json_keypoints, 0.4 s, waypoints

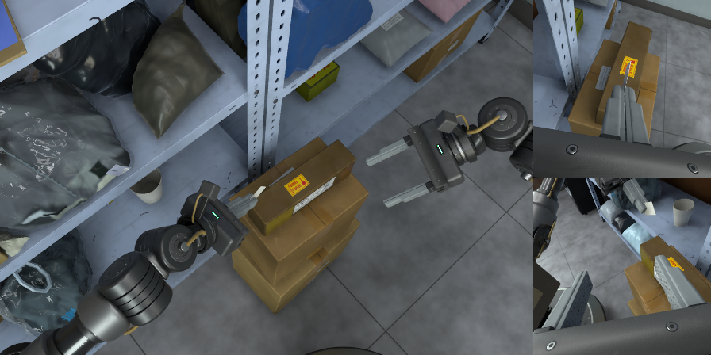R 502 67 835, -33 82 -47, 93 37 0, 70. L 472 295 758, 62 -56 -55, -67 -74 0, 0. Camera 152 269 1646, 39 0 -92, 7 -100 3
{"right": {"points": [541.5, -31.4, 891.4, 460.3, 50.1, 835.1, 543.5, 83.6, 835.0]}, "left": {"points": [398.0, 361.9, 823.6, 465.7, 287.3, 757.8, 479.1, 302.2, 757.7]}}

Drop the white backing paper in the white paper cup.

{"right": {"points": [548.6, -47.4, 894.0, 467.3, 33.9, 837.6, 550.4, 67.5, 837.4]}, "left": {"points": [400.5, 414.1, 770.6, 493.9, 376.9, 704.2, 499.8, 397.9, 704.3]}}
